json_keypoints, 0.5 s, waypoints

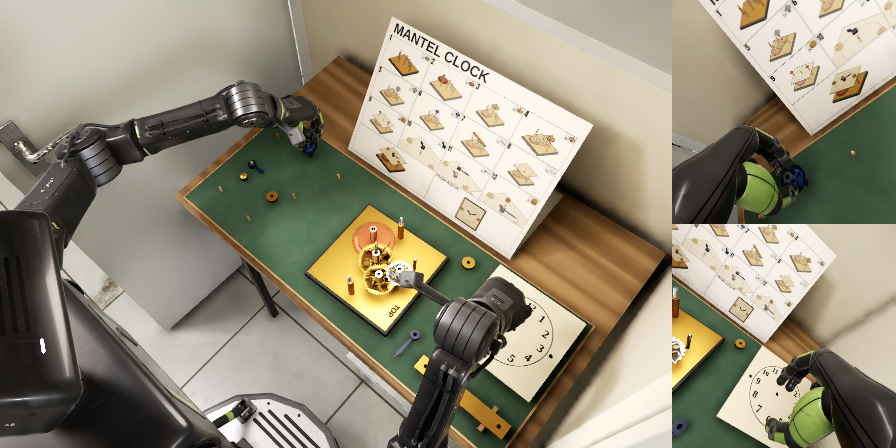R 497 -254 133, 0 -1 -100, 100 0 0, 42, tips 15 18 124, 24 75 125, 6 75 125, -10 40 66, -21 39 60. L 606 260 65, 0 1 -100, -100 0 0, 16, tips 15 -32 124, 24 -62 125, 6 -62 125, -10 -40 66, -21 -39 59. Base. Camera 153 -343 1007, 32 39 -87, 68 -73 -8
{"right": {"points": [497.8, -252.6, 253.4, 466.3, -253.7, 133.5, 528.4, -253.8, 133.3], "thumb": [15.2, 18.3, 124.1], "index": [23.7, 75.3, 125.2], "middle": [6.1, 75.4, 125.0], "ring": [-10.0, 40.1, 66.3], "little": [-21.5, 39.2, 59.5]}, "left": {"points": [605.9, 259.1, 184.8, 588.0, 260.2, 64.9, 623.7, 260.3, 64.8], "thumb": [15.3, -31.6, 124.4], "index": [23.8, -62.1, 125.1], "middle": [6.0, -62.3, 125.0], "ring": [-10.0, -40.1, 66.1], "little": [-21.0, -38.9, 59.5]}, "base": [0.0, 0.0, 0.000]}

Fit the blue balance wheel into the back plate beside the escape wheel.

{"right": {"points": [497.6, -252.6, 253.4, 466.2, -253.7, 133.5, 528.4, -253.8, 133.3], "thumb": [15.4, 18.1, 124.1], "index": [23.7, 75.4, 125.2], "middle": [6.0, 75.5, 124.9], "ring": [-10.0, 40.2, 65.5], "little": [-21.0, 38.6, 58.9]}, "left": {"points": [605.6, 259.3, 183.2, 593.0, 260.3, 63.2, 618.2, 260.4, 63.2], "thumb": [14.4, -34.6, 124.7], "index": [23.8, -53.6, 125.4], "middle": [7.1, -59.0, 125.5], "ring": [-10.0, -40.1, 66.5], "little": [-20.7, -39.0, 59.7]}, "base": [0.0, -0.1, 0.000]}
